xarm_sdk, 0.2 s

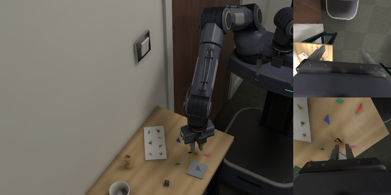R 625 -140 38, 0 0 -100, -77 63 0, 21. L 377 28 262, 0 0 -100, 0 100 0, 110. Camera 1375 204 1133, -57 -42 -71, -53 84 -7
right.set_servo_cartesian([625.0, -139.6, 37.7, 179.8, -0.2, -129.3])
right.set_gripper_position(160)
left.set_servo_cartesian([376.5, 28.1, 261.8, 180.0, -0.1, -180.0])
left.set_gripper_position(850)

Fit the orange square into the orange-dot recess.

right.set_servo_cartesian([627.6, -138.2, 36.9, 179.7, -0.2, -128.8])
left.set_servo_cartesian([376.3, 28.1, 261.9, 180.0, 0.0, -180.0])
